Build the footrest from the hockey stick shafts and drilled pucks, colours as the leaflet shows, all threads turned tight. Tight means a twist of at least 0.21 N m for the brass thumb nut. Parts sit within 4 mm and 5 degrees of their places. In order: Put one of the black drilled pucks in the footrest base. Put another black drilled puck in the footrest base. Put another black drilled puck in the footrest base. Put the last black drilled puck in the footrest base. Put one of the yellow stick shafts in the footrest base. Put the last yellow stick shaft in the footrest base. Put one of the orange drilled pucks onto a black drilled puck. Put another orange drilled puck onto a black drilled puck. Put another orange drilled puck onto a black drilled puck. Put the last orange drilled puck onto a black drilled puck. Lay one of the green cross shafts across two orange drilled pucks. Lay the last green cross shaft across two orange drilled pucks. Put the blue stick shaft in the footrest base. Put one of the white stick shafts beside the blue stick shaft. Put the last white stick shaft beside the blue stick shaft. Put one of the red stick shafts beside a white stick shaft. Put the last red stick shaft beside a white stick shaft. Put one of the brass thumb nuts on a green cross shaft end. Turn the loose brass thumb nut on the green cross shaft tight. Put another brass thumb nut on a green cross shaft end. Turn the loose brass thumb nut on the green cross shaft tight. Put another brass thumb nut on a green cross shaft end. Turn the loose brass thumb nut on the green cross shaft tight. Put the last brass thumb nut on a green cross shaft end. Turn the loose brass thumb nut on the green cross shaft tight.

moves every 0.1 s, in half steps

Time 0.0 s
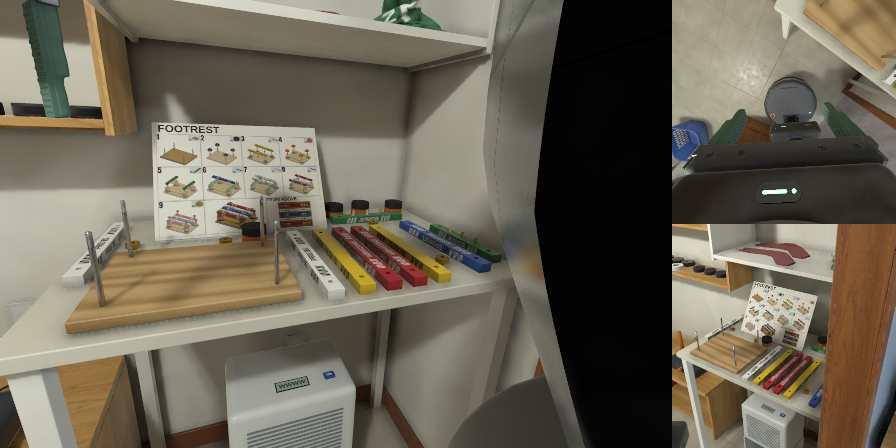C517 R437496304500600500559500581110e514415257

hold
B501497500
B504489500
B509477500
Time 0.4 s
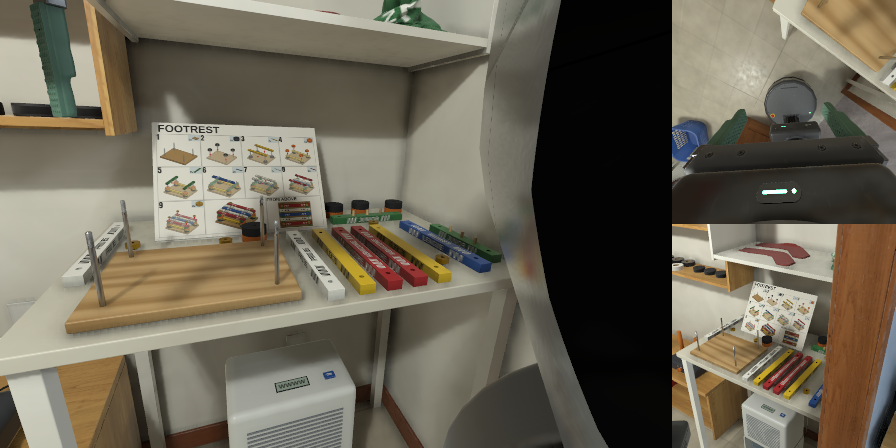C517 R438496306500600500559500581110e514415259

B514466500
B517457500
R501500503 B519450500
B521445501
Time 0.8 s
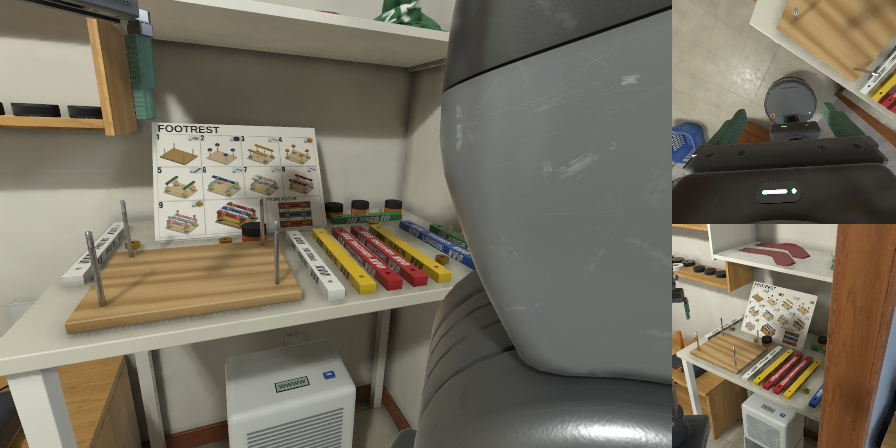C517 R444496328500600500559500581110e519415277

B523442501
B524441500
B523442500
B521446500
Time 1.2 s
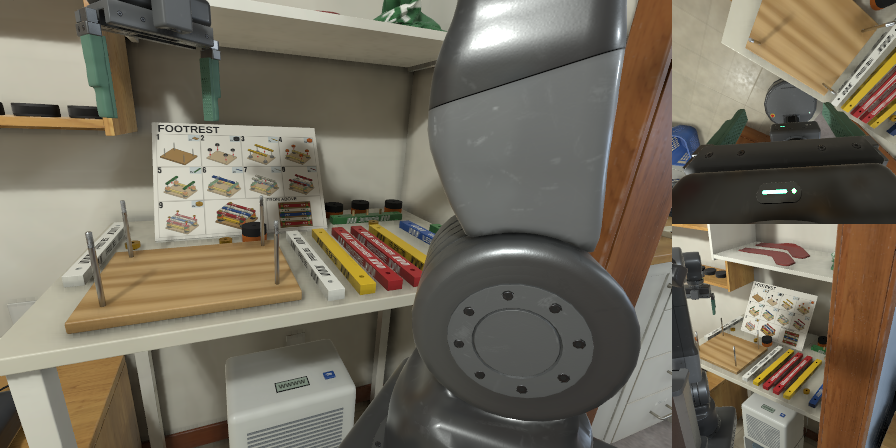C517 R450496355500600500558500581110e526415304

B518452500
B516460500
B512469500
B508480500
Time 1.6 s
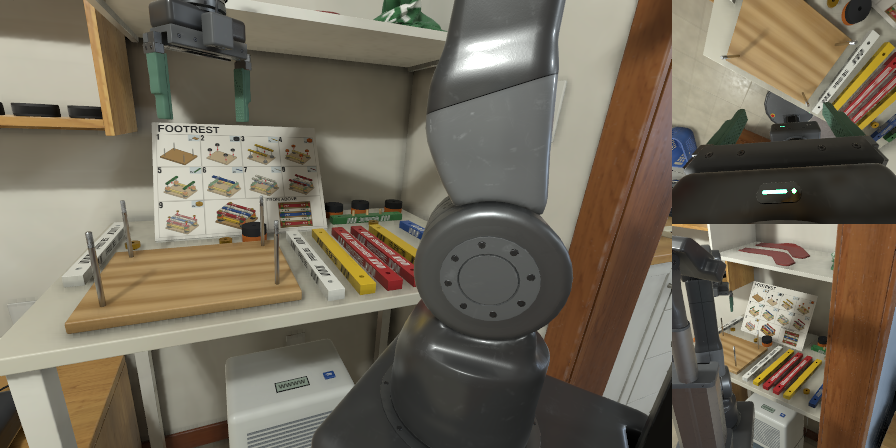C517 R455496372500600500559500581110e531415323

B504491500
hold
hold
hold
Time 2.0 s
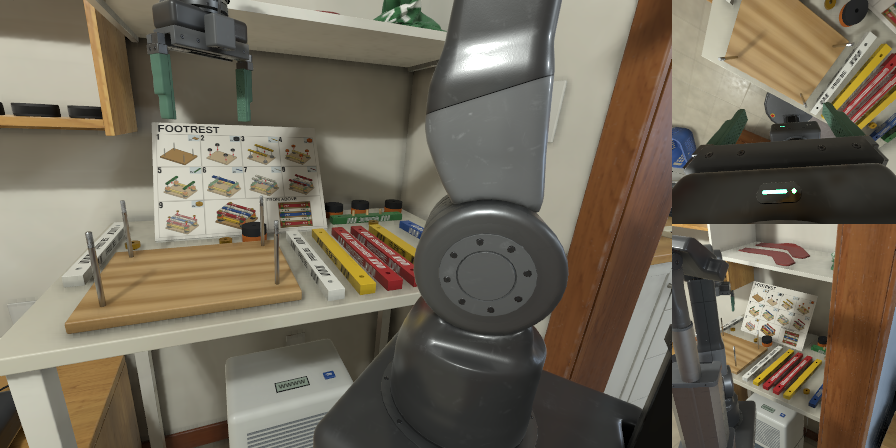C517 R455496372500600500558500581110e531415325

hold
hold
R500508500e500508500
R500522500e500524500
R500536500e500538500
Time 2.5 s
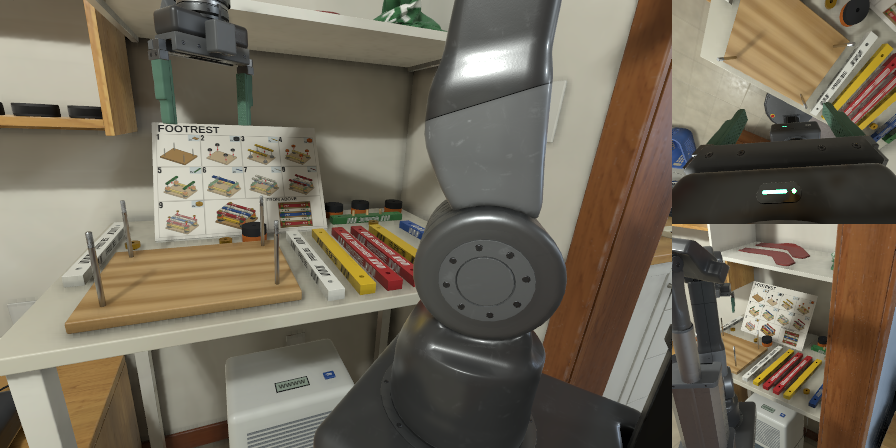C517 R455498373500600500559500581110e531417325

R501540498e500542500
R503536499e500538500
R502522501e500524500
hold
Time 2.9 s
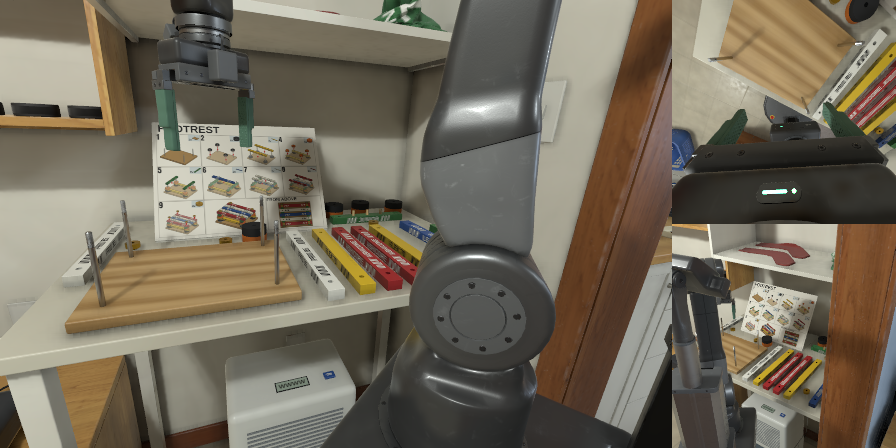C517 R455506373500600500559500581110e531425325

hold
hold
hold
hold
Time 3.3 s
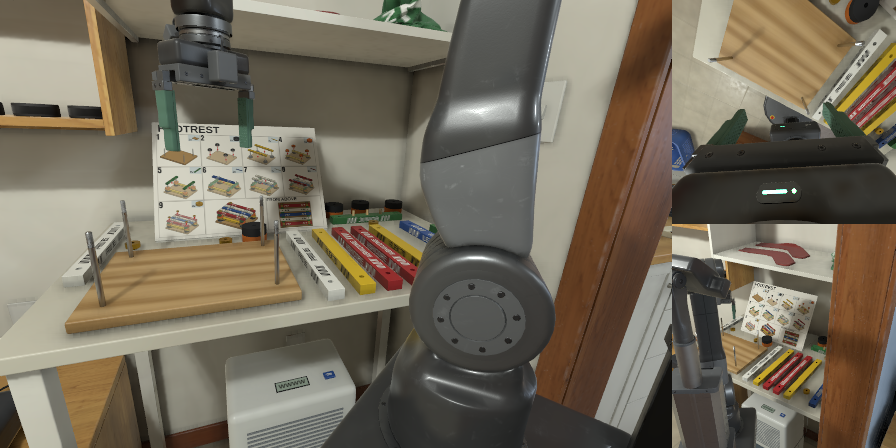C517 R455506373500600500559500581110e531425325

R509514515503506503464
R518530534507510509500
R526540551510514513500
R528546560511518514500
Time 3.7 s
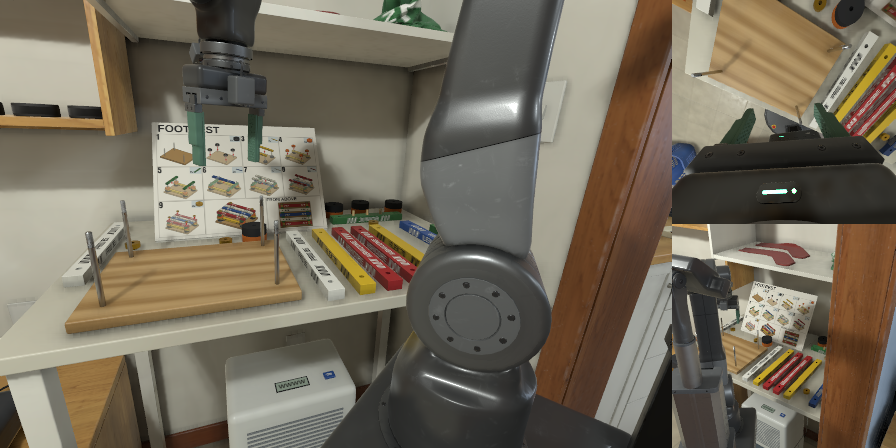C517 R459513381493600505565501576075e533425325

R530550561512518512500
R528546556513518510500
R520534544511514509500
R514522528508508506500
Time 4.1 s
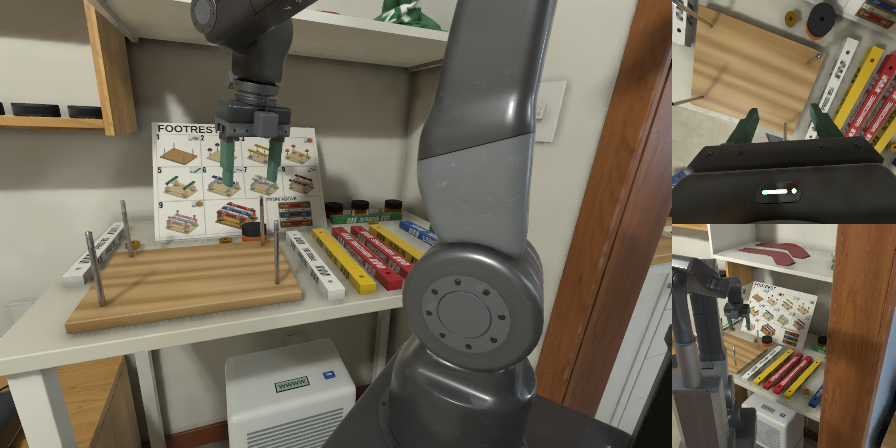C517 R464522392487598514574500568074e532425326

R509510515
R503502503502502501500
hold
hold
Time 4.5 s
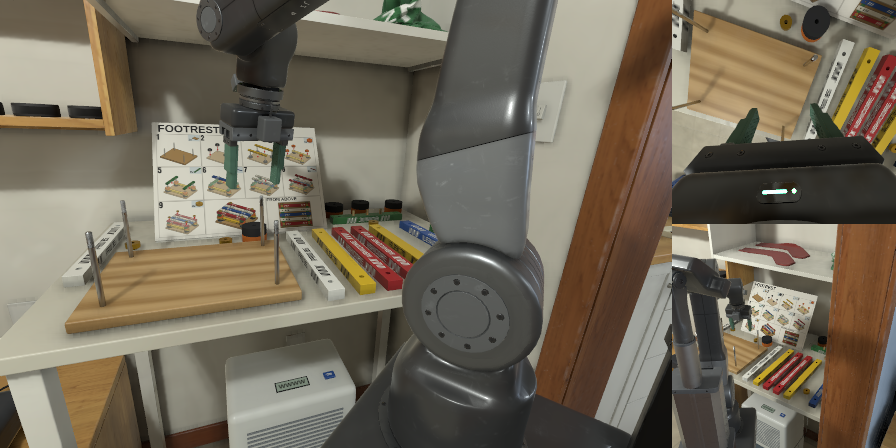C517 R465522393486598515575500567074e532425326

hold
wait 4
R497512523493506495500
R491522546485512489500
R485532565479516484500
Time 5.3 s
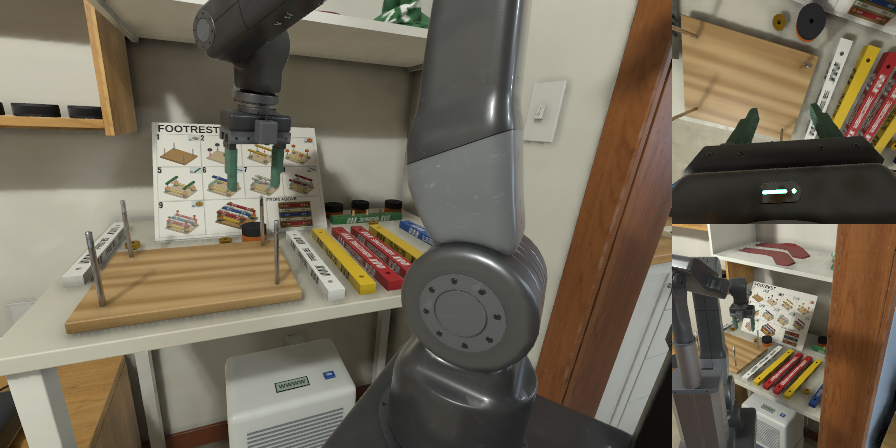C517 R463526400492599509578500562074e525425331

R485534574478518481500
R486536577475520483500
R484534576472520484500
R484534576474520484500
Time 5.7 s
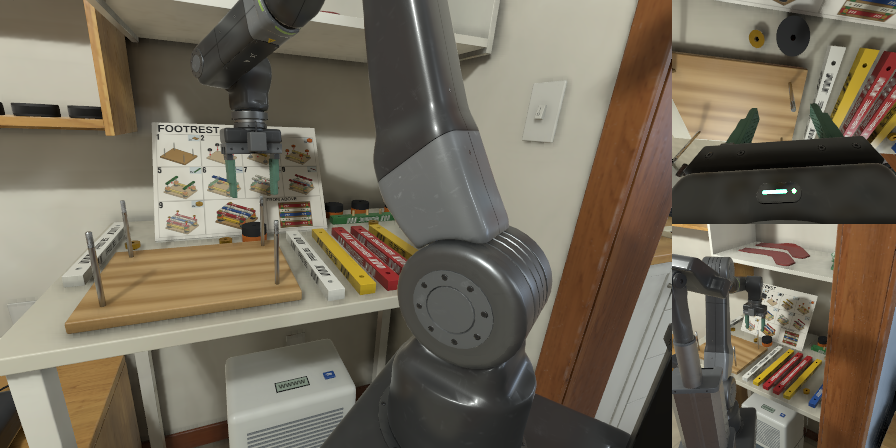C517 R459533417506599489587500550074e505433352

R483534575473520486500
R484532572473520486500
R484530567474520489500
R488522552480514491500
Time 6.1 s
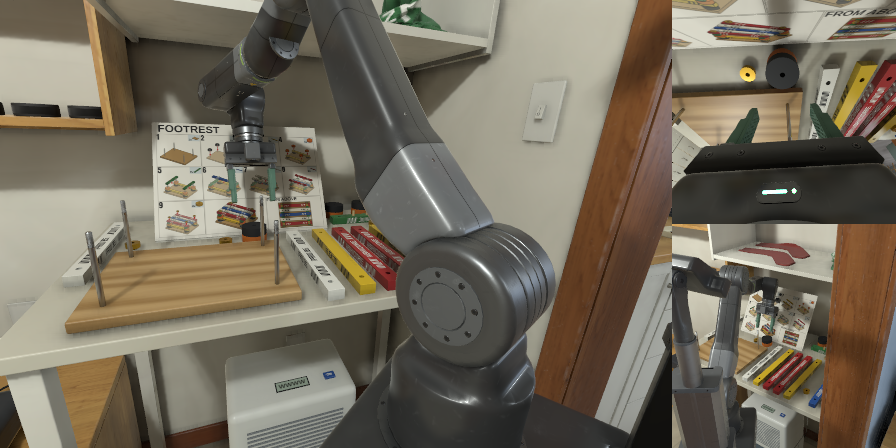C517 R455541433512594468593500536074e492448375

R492514534487508494500
R495506515494506499500
R498502504
R501498498500500500500
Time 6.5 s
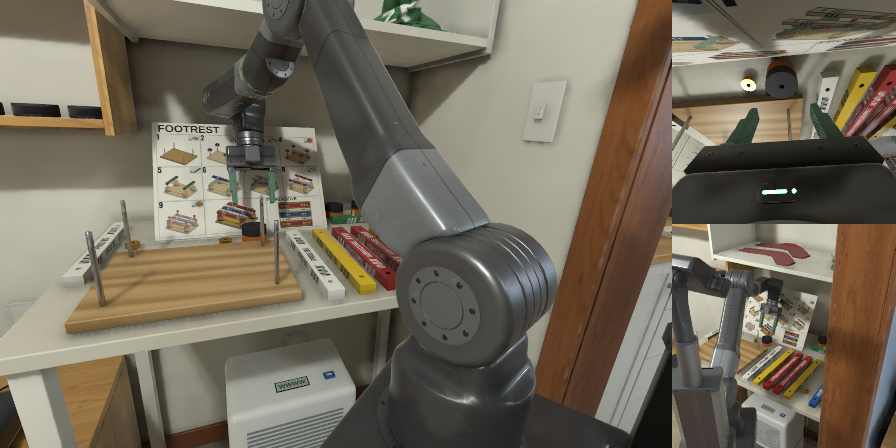C517 R454542436512592463594501533074e489455382

R501498498
hold
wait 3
R500498496
R500496496
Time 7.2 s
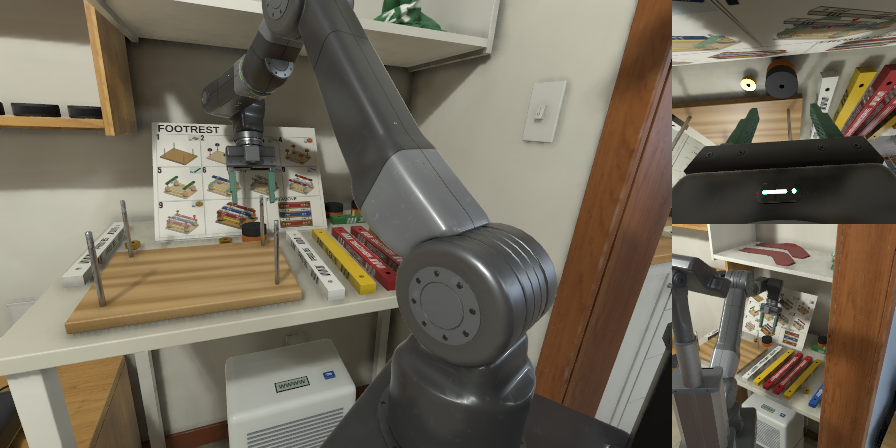C517 R454542436513592463594500533074e489455381

hold
hold
hold
R499526497
R499554497
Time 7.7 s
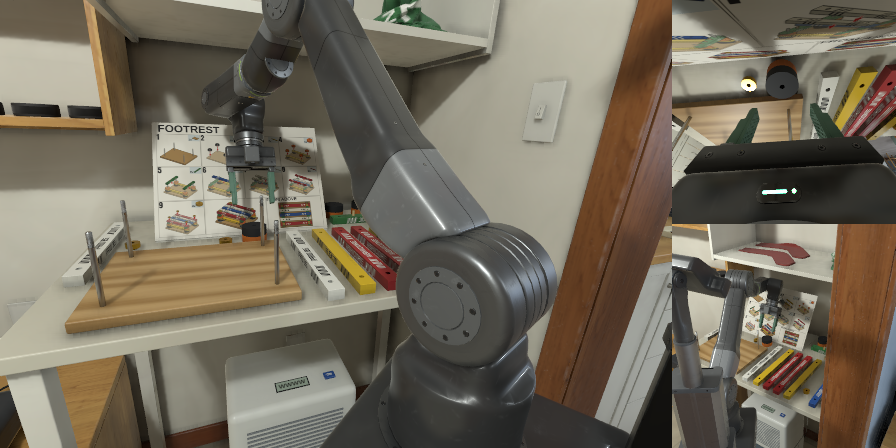C517 R454544436513592463594500533074e488455382

R499566497
R500564496
R500548496
R501530498
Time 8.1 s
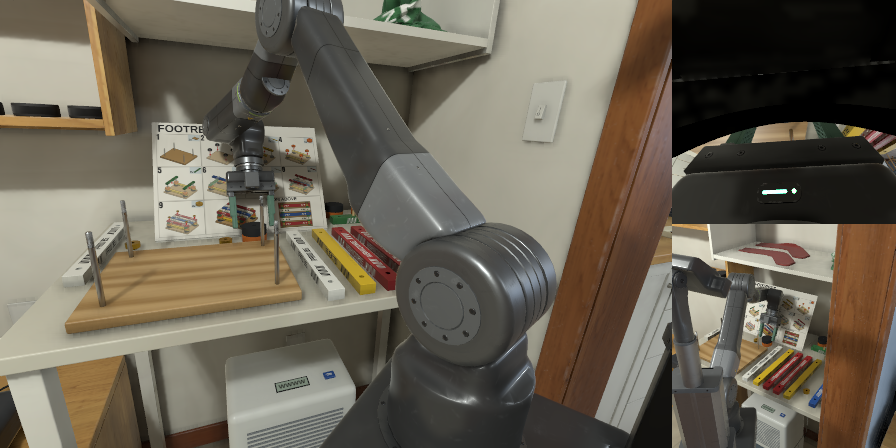C517 R454558436513592463594500533074e485460385

R501512498
hold
R501498498
hold
R501498498500500500460
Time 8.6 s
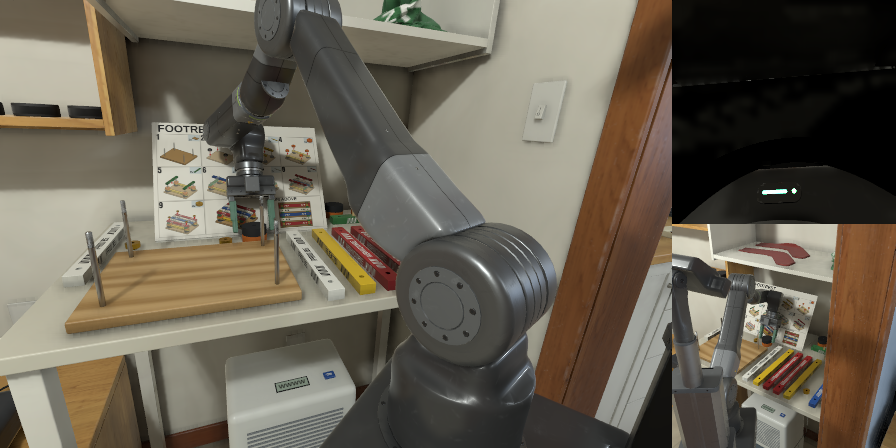C517 R454559436513592463594500533074e485460386

R501498498500500500460
R501498498500500500460
hold
hold
R501500498500500500460
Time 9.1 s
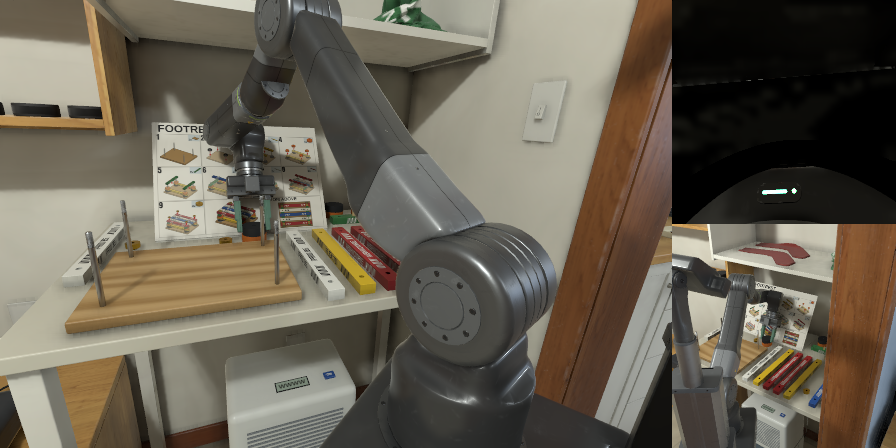C517 R454559436513592463594500533054e485460386

R501496498500500500490
R503480497500500500490
R512462498502498501490
R546450498502488501500
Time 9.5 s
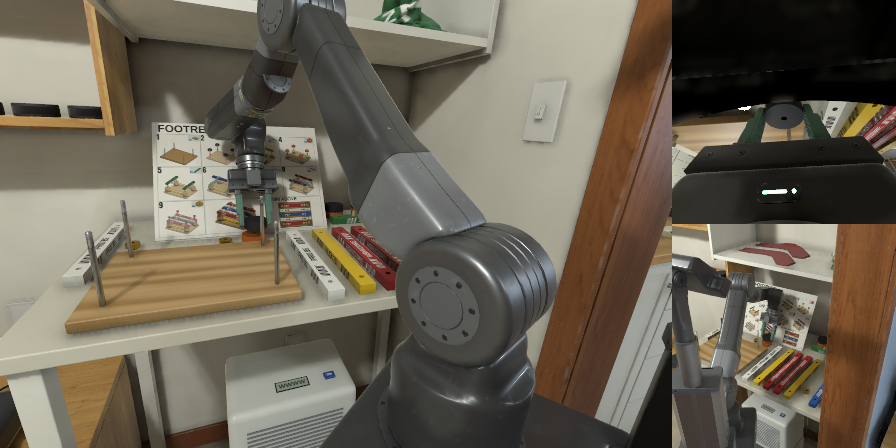C517 R456554436513592464594500535052e486458384

R580446498500478500500
R588438488500472500500
R578428477501466498500
R546420459501462498500
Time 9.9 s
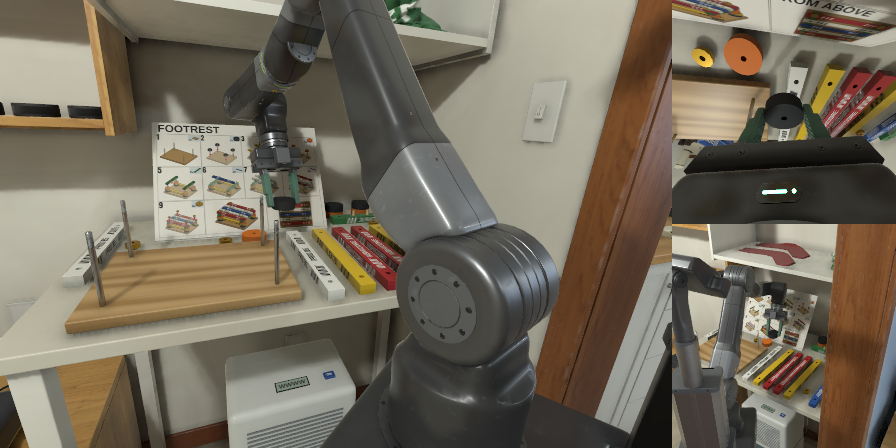C517 R473540433521592468583500555053e496448377

R511420444499460497500
R474434434499464497500
R451454433500472500500
R451478446500482500500
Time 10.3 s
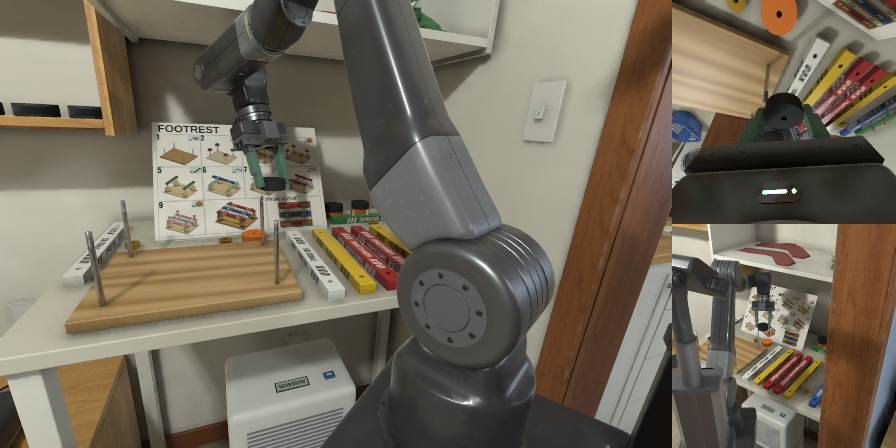C517 R467528419529592474567499574053e498440364

R464494463498490499500
R480502480
R494500493
hold
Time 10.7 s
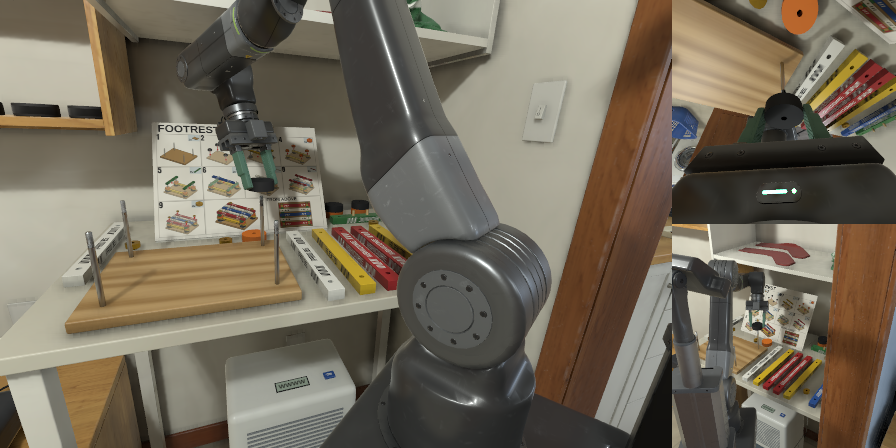C517 R463528416530592474565500576053e496439361

hold
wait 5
R502504496
R502508496
R503510499
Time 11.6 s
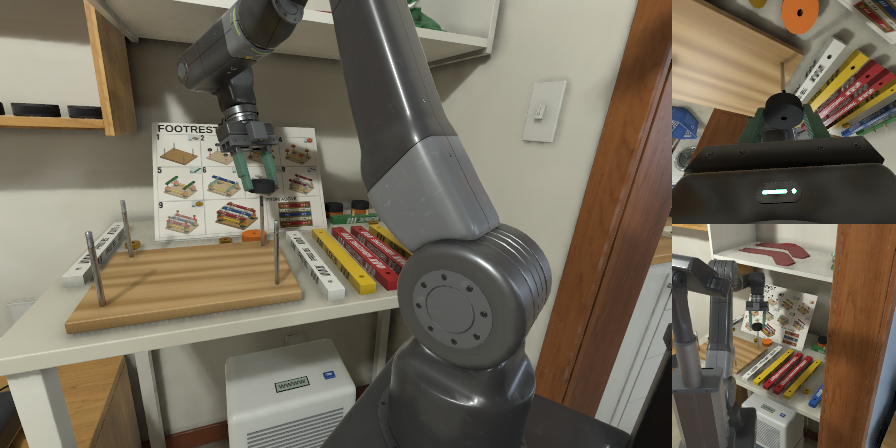C517 R463529416530592474565500576053e496440361

R502512501
R501516498
R501516498
R501508498
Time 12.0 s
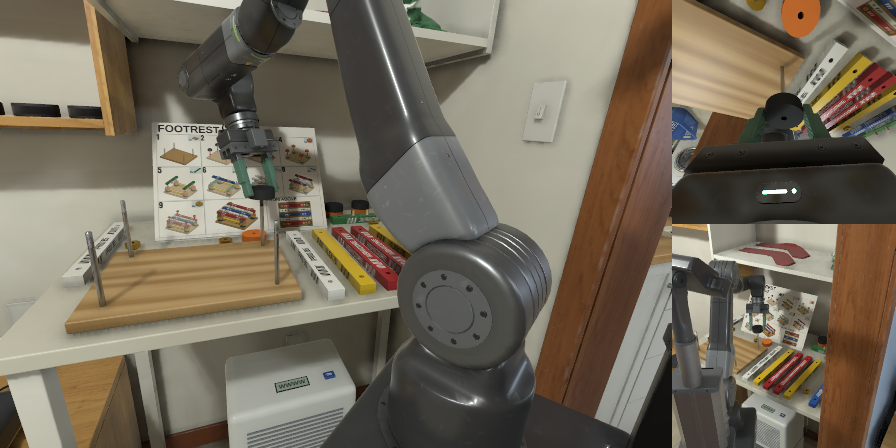C517 R463532416530592474565500576053e495440362

hold
hold
R501520498
R501546498
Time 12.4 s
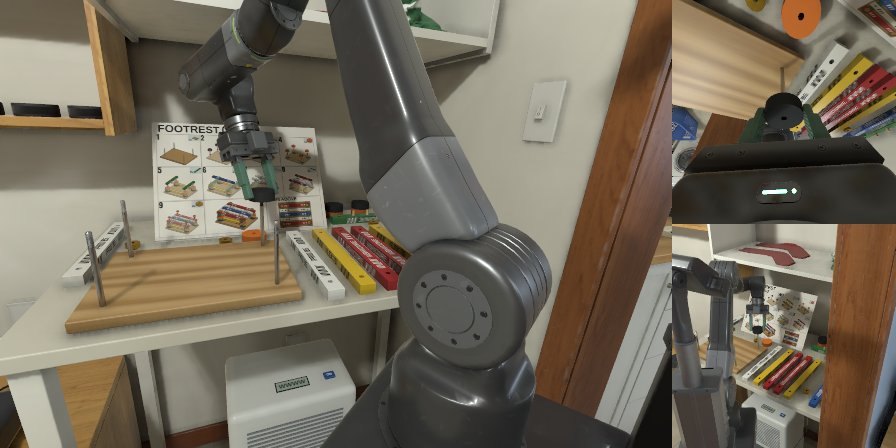C517 R463534416530592474565500576053e494441363

R501568498
R501580498
R501580498
R501574498
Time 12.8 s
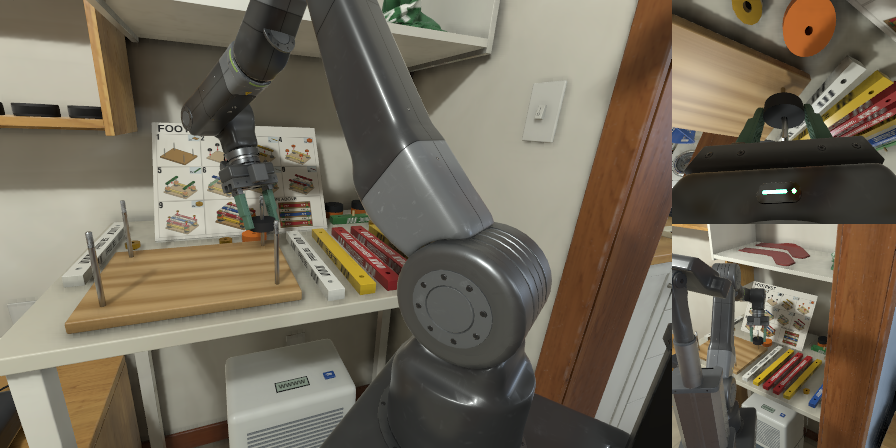C517 R463551416530592474565500576056e489446368

R501552498
R503530499
R501510498
hold
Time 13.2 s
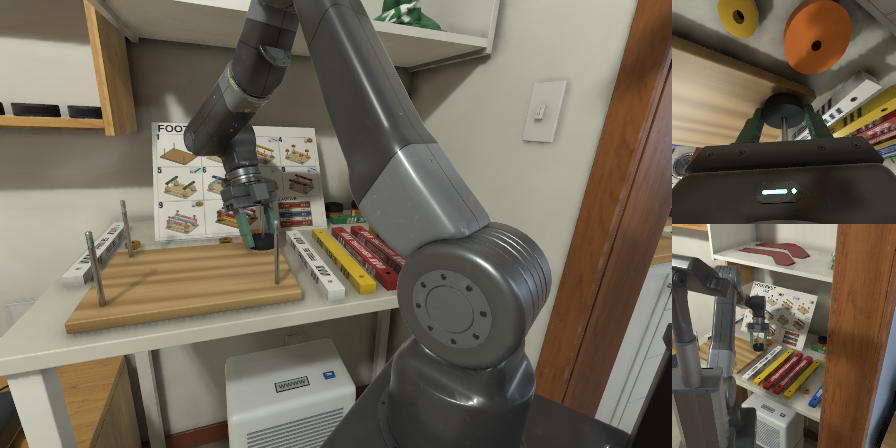C517 R463559416530592474565500576057e487448370

R501500498
hold
R501500498500500500510
R501500498500500500508
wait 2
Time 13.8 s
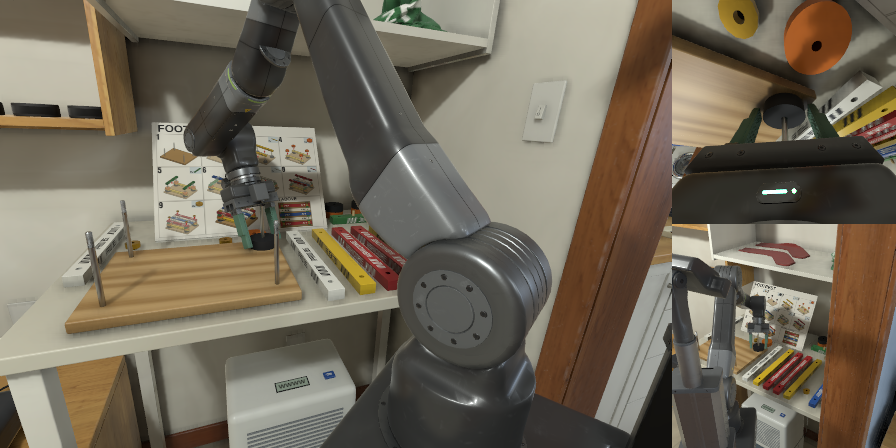C517 R463559416530592474565500576065e487449370

hold
hold
R503494499
R503466499
R508434497
